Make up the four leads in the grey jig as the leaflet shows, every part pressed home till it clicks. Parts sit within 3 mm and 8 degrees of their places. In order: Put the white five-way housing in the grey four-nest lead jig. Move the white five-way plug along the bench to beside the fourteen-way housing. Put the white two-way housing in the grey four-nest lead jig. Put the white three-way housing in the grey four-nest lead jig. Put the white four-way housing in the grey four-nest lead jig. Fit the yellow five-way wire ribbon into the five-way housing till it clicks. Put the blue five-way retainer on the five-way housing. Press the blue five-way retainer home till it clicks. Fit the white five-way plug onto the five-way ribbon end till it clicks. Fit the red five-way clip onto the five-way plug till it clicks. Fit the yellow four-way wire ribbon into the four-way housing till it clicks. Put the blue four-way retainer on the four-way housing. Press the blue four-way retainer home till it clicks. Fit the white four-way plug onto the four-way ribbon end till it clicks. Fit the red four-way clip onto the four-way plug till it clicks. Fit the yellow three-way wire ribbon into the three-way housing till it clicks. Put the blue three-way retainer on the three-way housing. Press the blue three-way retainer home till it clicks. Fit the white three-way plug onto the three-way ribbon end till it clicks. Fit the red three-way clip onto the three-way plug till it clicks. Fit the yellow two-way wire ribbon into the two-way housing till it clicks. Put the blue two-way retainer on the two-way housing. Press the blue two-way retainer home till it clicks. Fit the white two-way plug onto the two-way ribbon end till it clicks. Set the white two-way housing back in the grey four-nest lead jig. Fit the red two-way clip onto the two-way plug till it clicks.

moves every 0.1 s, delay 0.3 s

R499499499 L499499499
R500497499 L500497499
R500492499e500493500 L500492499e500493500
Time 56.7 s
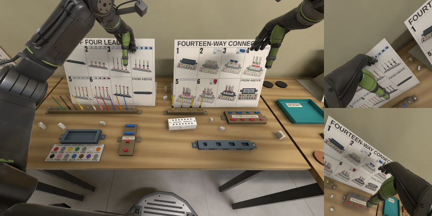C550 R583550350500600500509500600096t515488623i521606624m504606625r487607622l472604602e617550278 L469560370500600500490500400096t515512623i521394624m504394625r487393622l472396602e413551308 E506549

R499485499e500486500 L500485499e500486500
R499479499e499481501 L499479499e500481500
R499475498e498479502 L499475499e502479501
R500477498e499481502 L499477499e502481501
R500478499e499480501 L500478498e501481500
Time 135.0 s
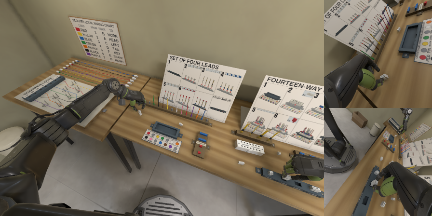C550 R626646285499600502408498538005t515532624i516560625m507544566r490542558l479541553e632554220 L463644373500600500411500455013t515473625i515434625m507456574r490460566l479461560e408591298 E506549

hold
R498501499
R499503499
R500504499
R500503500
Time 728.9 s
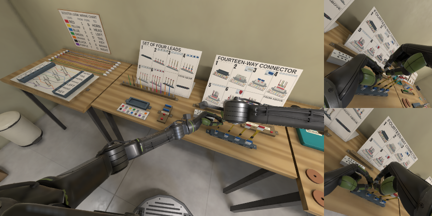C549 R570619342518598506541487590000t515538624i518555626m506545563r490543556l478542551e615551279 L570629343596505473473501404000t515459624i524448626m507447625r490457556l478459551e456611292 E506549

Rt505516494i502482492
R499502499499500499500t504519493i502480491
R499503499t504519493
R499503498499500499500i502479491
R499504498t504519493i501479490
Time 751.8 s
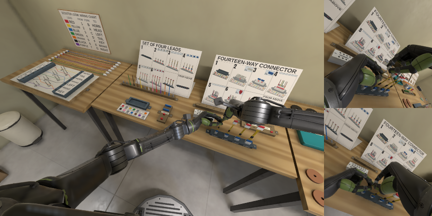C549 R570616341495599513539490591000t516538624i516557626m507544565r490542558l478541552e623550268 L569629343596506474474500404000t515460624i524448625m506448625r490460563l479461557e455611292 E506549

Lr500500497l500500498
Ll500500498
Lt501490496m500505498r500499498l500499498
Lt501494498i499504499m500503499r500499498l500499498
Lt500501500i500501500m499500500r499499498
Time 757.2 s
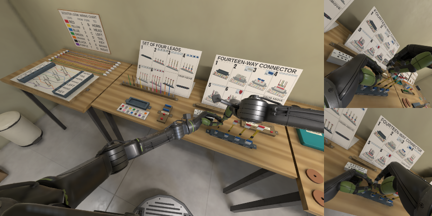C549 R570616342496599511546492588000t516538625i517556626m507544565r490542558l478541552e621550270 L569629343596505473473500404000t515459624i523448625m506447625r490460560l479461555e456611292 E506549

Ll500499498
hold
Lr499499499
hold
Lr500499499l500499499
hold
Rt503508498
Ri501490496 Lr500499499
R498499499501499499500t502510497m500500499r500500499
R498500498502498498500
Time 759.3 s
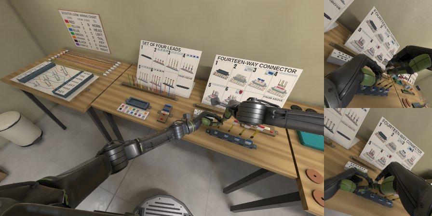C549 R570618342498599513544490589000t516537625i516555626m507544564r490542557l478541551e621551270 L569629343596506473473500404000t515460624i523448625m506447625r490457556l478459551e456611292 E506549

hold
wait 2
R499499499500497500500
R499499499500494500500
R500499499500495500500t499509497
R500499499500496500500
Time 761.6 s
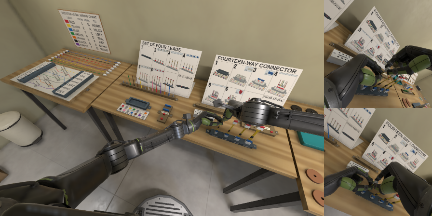C549 R570618342496599512537490593000t516537625i516556626m506543568r490541561l479540555e622551268 L569629343596506473473500404000t514460624i523448625m506447625r490457556l478459551e456611292 E506549

Ri501496499r500499501l500499501
Rt500506498i501495498m500500501
Rt500510497i501490497m500500499r500500499
Rt501512496i502488496m500500497r500500497l501501498
hold
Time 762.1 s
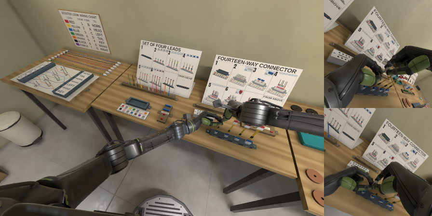C549 R570618342496599512537490593000t516537625i516556626m506543570r490541562l479540556e622551268 L569629343596506473473500404000t514460624i523448625m506447625r490457556l478459551e456611292 E506549

Rm500500497r500500497l501501498
R499499499i502488495m500500497r500501497l500500498 Lt503488496i499506498m499507497
hold
Rm500500497r500501498l500500498
hold
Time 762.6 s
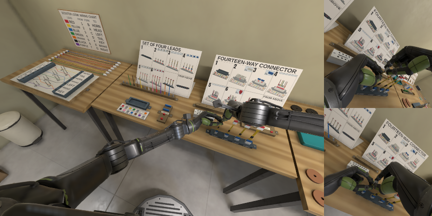C549 R570618342496599512537490593000t515538625i516556626m506543568r490541560l479540555e622551268 L569629343596505473473500404000t514460624i523448625m506447625r490457556l478459551e456611292 E506549

hold
Rm500501499r499501499l500501499
hold
hold
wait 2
Rt501510497i501490497r500501499l500501499
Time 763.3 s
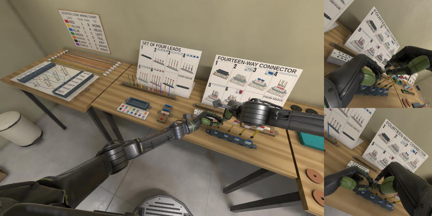C549 R570618342496599512537490593000t515538625i517555626m506544563r490543556l478541552e622551268 L569629343596505473473500404000t515460624i523448625m506448625r490457556l478459551e456611292 E506549

Rt501508498i501492498
R499500499t501506498i501493498m500500501r500500501l500500501
R499501499500501500500t501505499i501494498m500500502r500499502l501499502
R500501499m500500504r500499503l501499503
R500501499500501499500t500504499i500495499r500499503l501499503
Ri500496499m500499503r500499503
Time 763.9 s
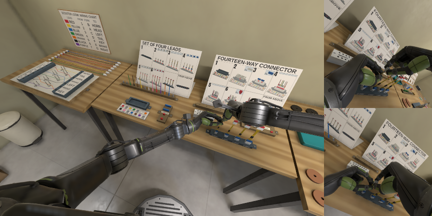C549 R570619342496599512537490592000t516537625i516556626m506544564r490543557l478541552e622551268 L569629343596506473473500404000t515460624i523448625m506448625r490457556l478459551e456611292 E506549

Rm500499503r500499503l500499502
Rt500504499
Rm500500502l500499501
Rt500505498i501495498r500500501l501500501
Rt501510497i502490497l501500500
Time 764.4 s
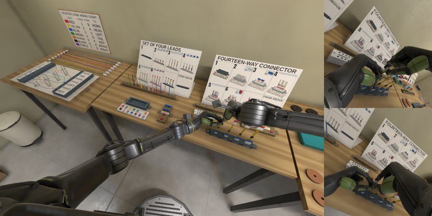C549 R571619342497599512538490592000t516537625i516556626m506543569r490541561l478540555e622551269 L569629343596506473473500404000t515460624i523448625m506448625r490457556l478459551e456611292 E506549

Rt501512496i502488496m500500497r500501497l501501498
hold
Rm500500497l500501498
Rm500500497r500501497l500500498
hold
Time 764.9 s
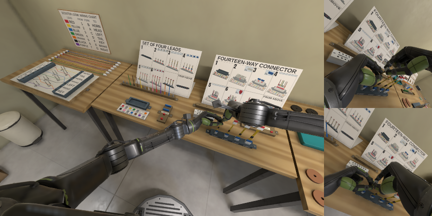C549 R571619342497599512538490592000t516538625i516556626m506543569r490542561l479540555e622551269 L569629343596506473473500404000t515460624i523448625m506448625r490457556l478459551e456611292 E506549

Rm500500497r500501497l500501498
hold
hold
Rt500511497m500501499l500500499
hold
hold
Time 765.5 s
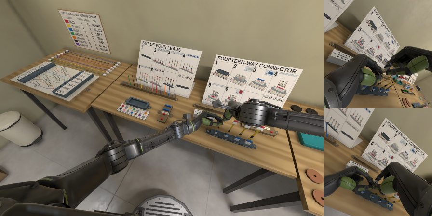C549 R571619342497599512538490592000t516538625i516556626m506544564r490543556l478542552e622551269 L569629343596506473473500404000t515460624i523448625m506448625r490457556l478459551e456611292 E506549

R499499499501500502500t500512496i502487495
R499499498502500504500
R500499498503500507500t501512496
R501500498504500510500e507500486
R501500498504500510500
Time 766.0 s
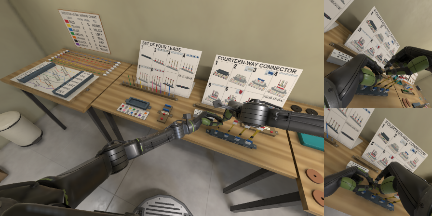C549 R570619342494599514538490592000t515538625i516555626m506545563r490543556l478541551e623552267 L569629343596505473473500404000t515460624i523448625m506448625r490457556l478459551e456611292 E506549

R501500499504500509500
R500500499502500506500
hold
hold
hold
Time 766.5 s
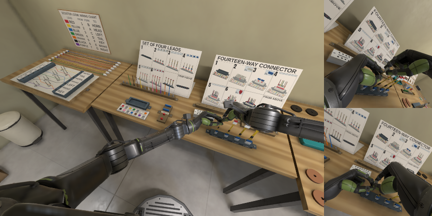C549 R571619342479596519540490591000t515538625i516555626m506545563r490543556l478541551e626552260 L569629343596506473473500404000t515460624i523448625m506448625r490457556l478459551e456611292 E506549

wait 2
R499499499t501510497i502490497
Rt501508497i501492497
Rt501506498i501493498m500500501r500500501l501500501
Rt501505498i501494498m500500503r500499502l501499502
Ri501495498m500499504r500499503l501499503
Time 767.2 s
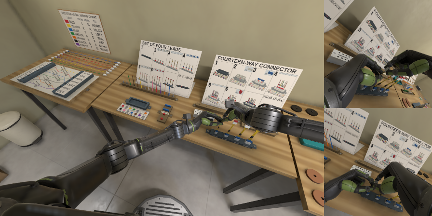C549 R571619342478596519540491591000t515538625i516556626m506545563r490543556l478541551e626552260 L569629343596506473473500404000t515460624i523448625m506448625r490457556l478459551e456611292 E506549

Rt500504499m500499504r500499503l500499503
Ri501496498r500499503
Ri500496499m500500502r500499503l500500502
R498498499500500499500t500504499m500500502l501500502
R498498500499500496500m500500502r500500502
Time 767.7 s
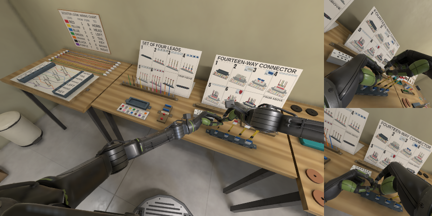C549 R571619342478596519540491591000t515537625i516556626m506544568r490542559l478540554e626552260 L569629343596505473473500404000t515460624i523448625m506448625r490457556l478459551e456611292 E506549

R498499500498500493500m500500502
R498499500497500492500l500499501
R497498499496500492500
R498498499497500494500
R499499499499500496500r500500501
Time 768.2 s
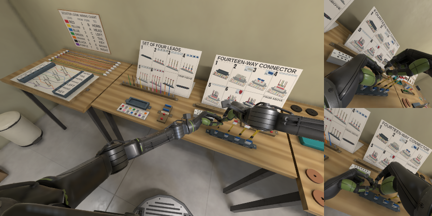C549 R570619342485597517539490592000t515537625i516556626m507544571r490541563l479540556e625552263 L569629343596505473473500404000t515460624i523448625m506448625r490457556l478459551e456611292 E506549

Rm500500501
hold
L498499500
hold
hold
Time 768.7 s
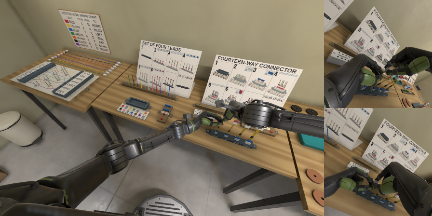C549 R571618342493599514538490592000t515537625i516556626m507544571r491541564l479539557e623551266 L570629343596505473473500404000t515460624i523448625m506448625r490457556l478459551e456611292 E506549

hold
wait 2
R499499500498501501500t500508498i501492498
R499499500497501502500t501513496i502487495m500500498r499500498l500501499
R499499500498500502500t502519493i504481492m500500497r499500497l501501498
Rm500500497l501501498
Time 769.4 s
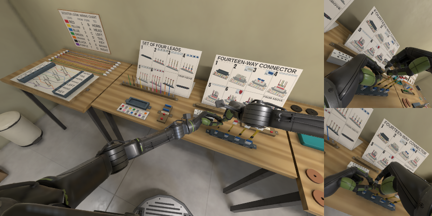C549 R571619342493599514538490592000t515537625i516556626m507544572r491541564l479539557e623551267 L569629344596505473473500404000t515460624i523448625m506448625r490457556l478459551e456611292 E506549

Rm500500497r500500497l501501498
Rt506516494i495483492m500500497l500500498
Rt506514495i493487494m500500497r500501497l500500498
hold
Ri498484493m500500497r500501498l500501498
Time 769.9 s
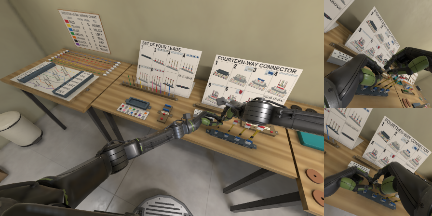C549 R571619342490599511539494592000t510543623i526551625m507544568r490541560l479540554e623550267 L569629344596505473473500404000t515460624i523448625m506448625r490457556l478459551e456611292 E506549

R499500499
R499501499501500501500
R499501498501500502500t508516494m500501499r500501498l500501499
R500501498501500502500
hold
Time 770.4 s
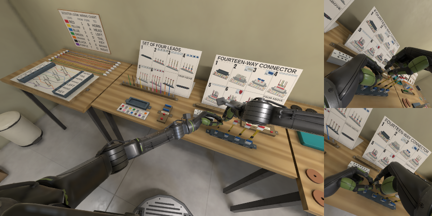C549 R571619342490599511539493592000t508540623i519553625m507544563r490542557l478541552e623551266 L569629344596506473473500404000t515460624i523448625m506448625r490457556l478459551e456611292 E506549

R499501499 L500498500
hold
Lm500505497
hold
Rt508513496i500486494
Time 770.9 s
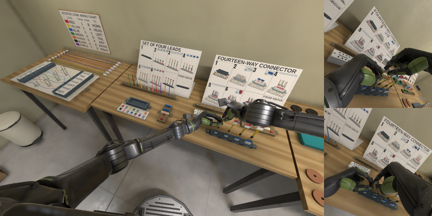C549 R571619342488598513539493592000t508541623i519553625m507545563r490543556l478542551e624551265 L569629344596506473473500404000t515460624i523448625m506448625r490457556l478459551e456611292 E506549

R499499498t507511497i499489495
R499498498t507509498i499490496
R499497499t507508498i500491497
R499496499t507508498i501492497 L498498499
R499495499t505508498
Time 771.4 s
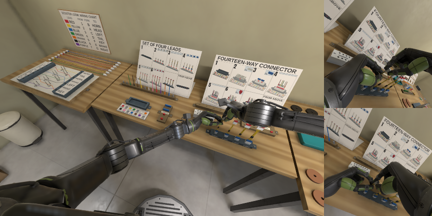C549 R571619342488598513539493592000t507540623i518554625m507545563r490543556l478542551e624551265 L569629344596506473473500404000t515460624i523448625m507448624r490457556l478459551e456611292 E506549

R498495499t504507498i501492497m500500501r500500501
R498496499t503507498i501493498l501499501
Rm500500501
Rm500500501r500500501l501499501
Rm500500502l500500501
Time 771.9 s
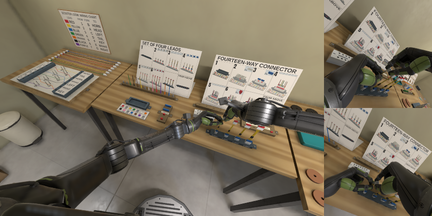C549 R571618342488599512539493592000t509538624i517555626m507545563r490543556l478542551e624551265 L569628344596505473473500404000t515460624i523448625m507448624r490457556l478459551e456611292 E506549

Rr500500501 L499499499
Rl500500501
Rt503506498
Ri500494498 Lt501490497i499505498m499504498
Lt501491497
Lt501492497i499504498m499503498
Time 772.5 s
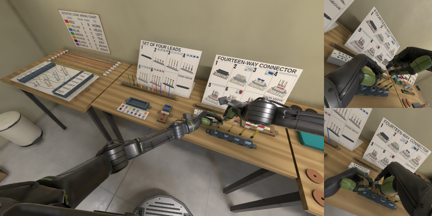C549 R571617342488599512539493592000t509538624i517555626m507545566r490542558l478541553e624550265 L569629344596505473473500404000t515460624i523448625m507448624r490457556l478459551e456611292 E506549

Lm500503499
Lt501493498
Li500504499m500503499
Rt504506499r500499501
Rt504505499i501495498m500499501l501499501
Ri500496498m500499502r500499502l501499502 Li499503499
